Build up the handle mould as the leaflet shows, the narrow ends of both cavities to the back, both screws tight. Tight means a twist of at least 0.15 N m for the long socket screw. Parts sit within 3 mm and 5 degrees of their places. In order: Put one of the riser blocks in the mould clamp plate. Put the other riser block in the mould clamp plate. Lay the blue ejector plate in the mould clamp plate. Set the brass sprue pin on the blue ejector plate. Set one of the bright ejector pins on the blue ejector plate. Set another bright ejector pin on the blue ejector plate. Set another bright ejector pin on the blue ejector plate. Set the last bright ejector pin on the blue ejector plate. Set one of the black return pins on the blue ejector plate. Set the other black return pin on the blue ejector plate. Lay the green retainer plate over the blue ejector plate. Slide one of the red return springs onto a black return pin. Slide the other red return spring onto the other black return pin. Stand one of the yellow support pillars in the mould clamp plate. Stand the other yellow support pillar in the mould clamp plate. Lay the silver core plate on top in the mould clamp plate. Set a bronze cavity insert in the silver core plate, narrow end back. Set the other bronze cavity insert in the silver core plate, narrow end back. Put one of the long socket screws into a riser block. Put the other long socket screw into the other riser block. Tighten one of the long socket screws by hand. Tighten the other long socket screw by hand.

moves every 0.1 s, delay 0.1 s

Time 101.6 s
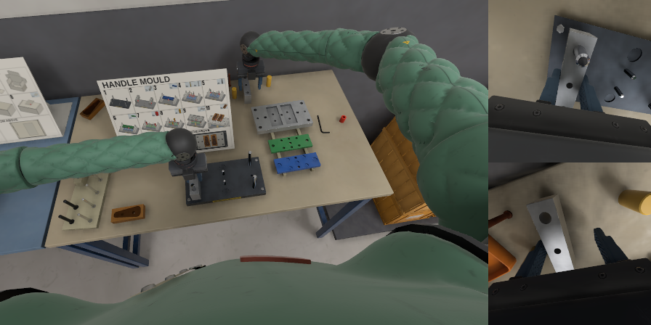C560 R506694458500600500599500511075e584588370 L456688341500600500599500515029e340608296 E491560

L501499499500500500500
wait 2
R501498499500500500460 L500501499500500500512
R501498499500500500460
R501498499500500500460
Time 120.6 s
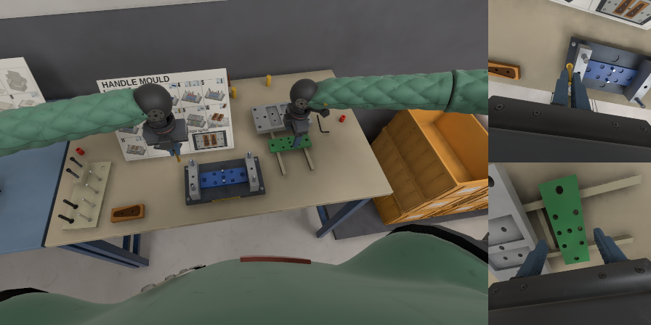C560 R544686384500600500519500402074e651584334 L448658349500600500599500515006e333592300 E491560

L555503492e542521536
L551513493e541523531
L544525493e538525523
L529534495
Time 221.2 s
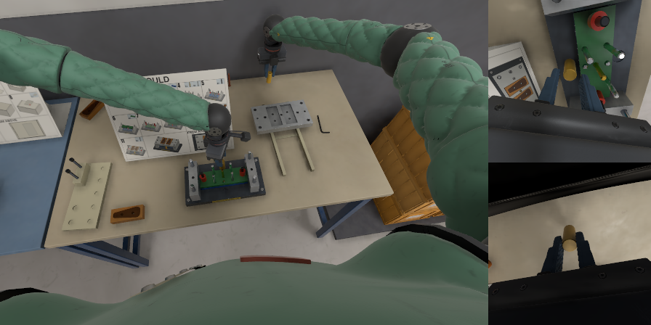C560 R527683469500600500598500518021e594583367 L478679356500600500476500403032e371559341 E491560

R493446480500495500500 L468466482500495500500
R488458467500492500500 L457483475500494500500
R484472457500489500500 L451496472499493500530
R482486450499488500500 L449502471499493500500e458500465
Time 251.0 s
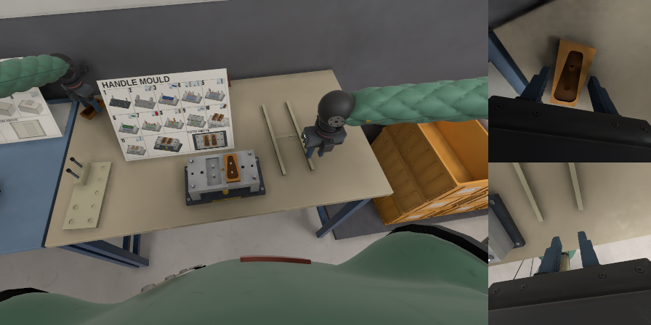C560 R555665352500600500599500514028e669567317 L334697432500600500591500459062e348579321 E491560

L500498499500500500460
hold
L500498498500500500460
L500498498500500500490
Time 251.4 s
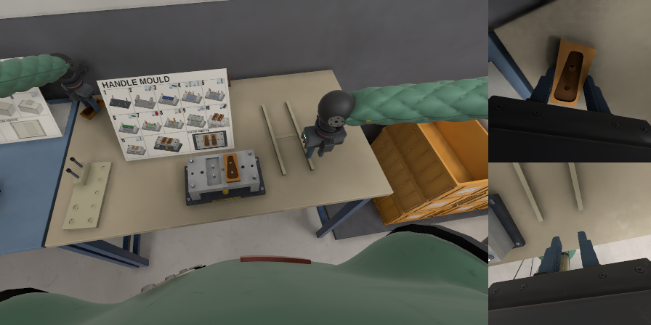C560 R555665352500600500599500514028e669567318 L334697432500600499591500459046e348580322 E491560

L500498498500500500490
L500498498500500500490
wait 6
L500497497
hold
hold
hold
L501487498
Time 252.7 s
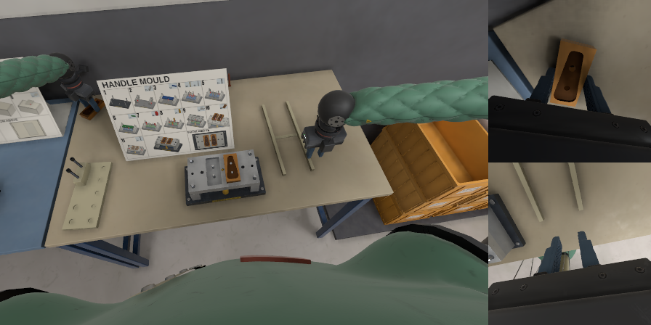C560 R555665352500600500599500514028e669567317 L334697432500600499591500459046e347579321 E491560

L501474499
L500455499
L502442496e489471497
L505437488501499500500e482465491
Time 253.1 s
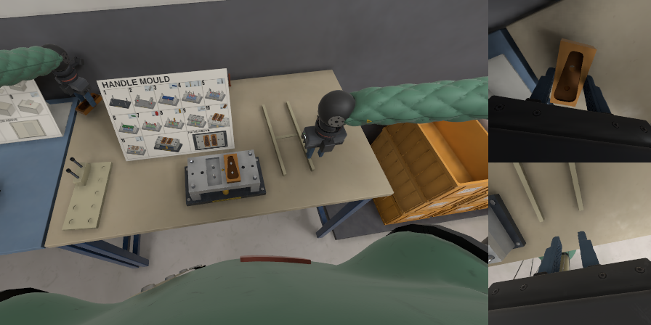C560 R555665351500600500599499514028e670567317 L334686431500600499591500459046e344574318 E491560

L512443478500498500500e479467483
L518460464500497500500e477474477
Re495501507 L523473455500496499500e477481473
Re495500507 L524485450500495499500e479487472
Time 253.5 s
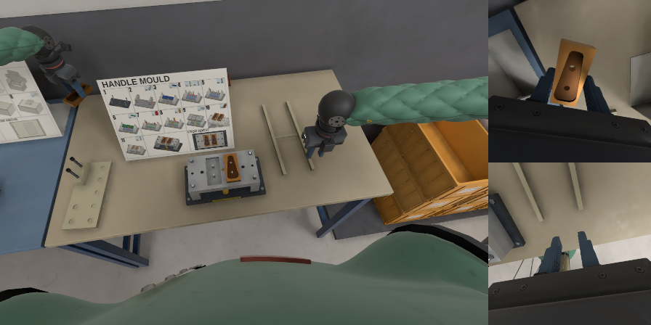C560 R555665352500600501599500514028e669568317 L340667421499600500593501462046e331557308 E491560

Re496502506 L526492446499495499500e481492472
Re496502505 L527494447499495500500e484494474
L527494447500495500500e485493474
L527494447500495500500e487496476
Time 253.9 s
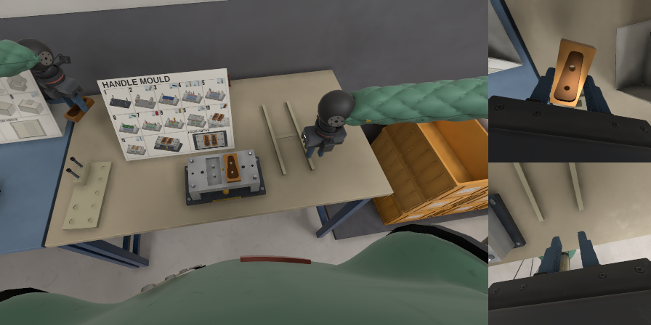C560 R555665352501600500599499514028e670567318 L350665400499600500595501469046e320551292 E491560

L528494446499495499500e488497476
L528494446499495499500e489499476
L528494446500495500500e490500476
L528494447500495500500e491500477
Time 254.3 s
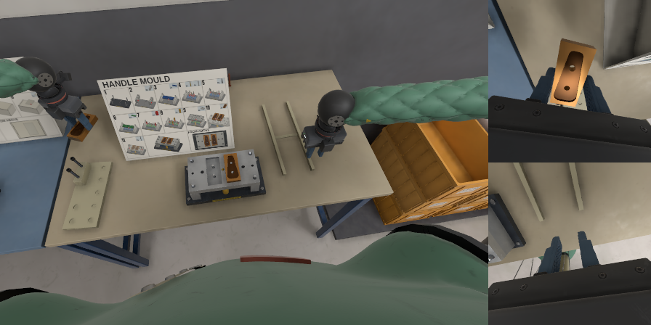C560 R555665352500600500599499514028e669567318 L361663378500600500597500476046e313548278 E491560

L530495447500495500500e493501480
L535495452499495500500e495502486
L541496457499495499500e499503496
L547497464500494499500e502504505
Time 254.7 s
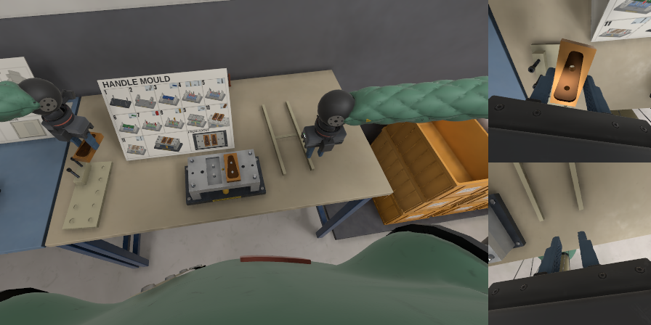C560 R555665352501600501599499514028e669567319 L374662358499600500599501484046e309548267 E491560

L551497471500494500500e505504516
L557498479500495500500e510504530
L558499487499495500500e515505541
L560499493499495500500e519506548
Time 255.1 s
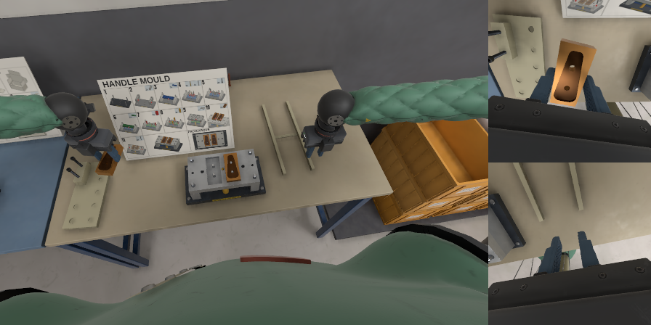C560 R555665353501600500599499514028e669567319 L395663347500600500600500492046e310550271 E491560

L559499497500495500500e522507550
L561499498500495499500e526509552
L558499498500495500500e529511551
L559499497500495500500e531512551
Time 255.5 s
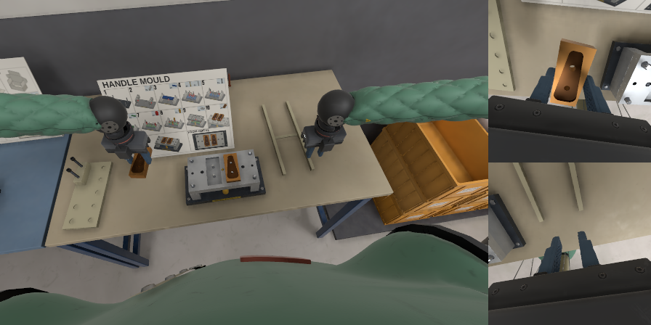C560 R555665352500600500599499514028e669567318 L420664346500600499600500500046e318553290 E491560

L558499497501496500500e533512549
L559499498501496499500e537515548
L558499498500495499500e540516546
L557500498500495500500e543517545
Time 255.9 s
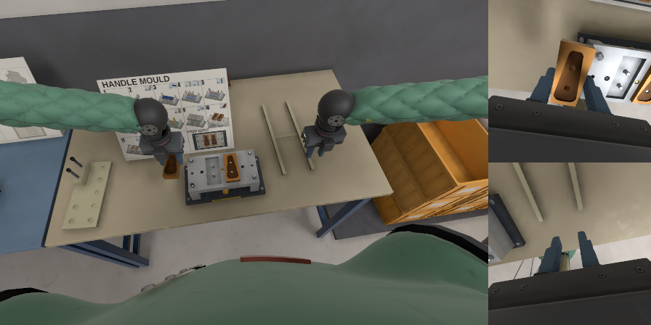C560 R555665352500600500599500514028e669567318 L444665345500600500600500506046e332558310 E491560

L557500498500495500500e546515544
L551501498500496500500e542515537
L544502497500496499500e537515529
L526507497e525514517
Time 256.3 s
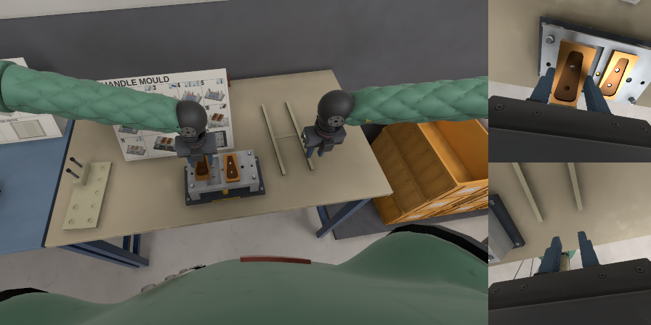C560 R555665352500600500599500514028e668567318 L467666344499600499599501513046e349565327 E491560

L511508498e513510508
L501505498e505507502
Le504502502
hold
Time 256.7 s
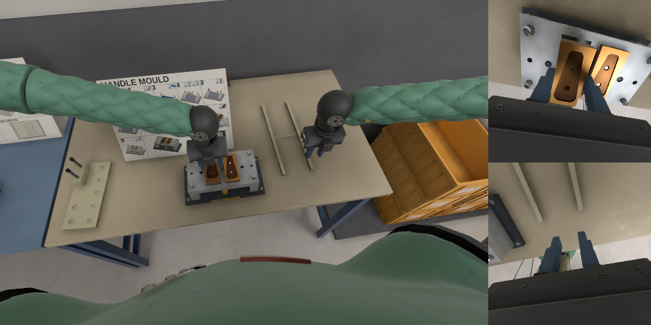C560 R554665352500600500599500514028e668567318 L472670344500600499599500515046e355569331 E491560

hold
hold
hold
L499497500
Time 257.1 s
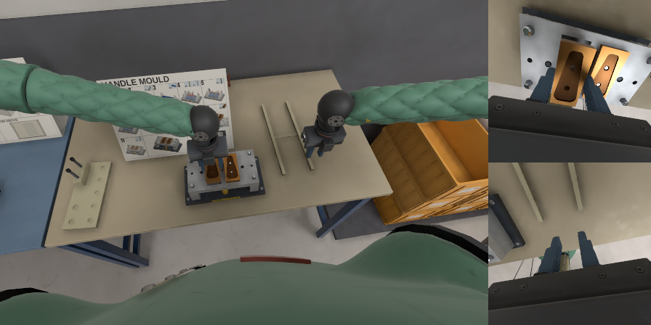C560 R555665352500600500599500514028e668567318 L472670344500600499599500514046e356569332 E491560

L498498500
hold
hold
hold
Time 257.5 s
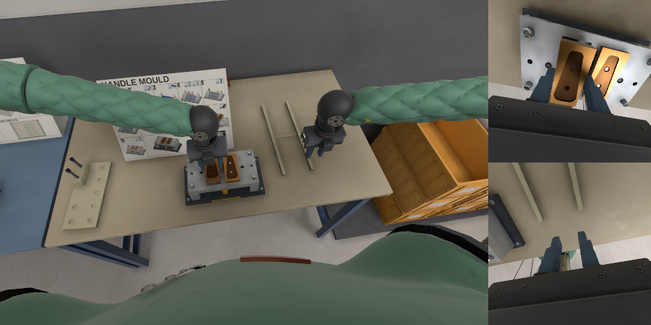C560 R554665352500600500599500514028e668567318 L472670344500600499599500514046e355569331 E491560

hold
L499501499501500498500
L499504499502500496500
L498505498
L499502498501499498500
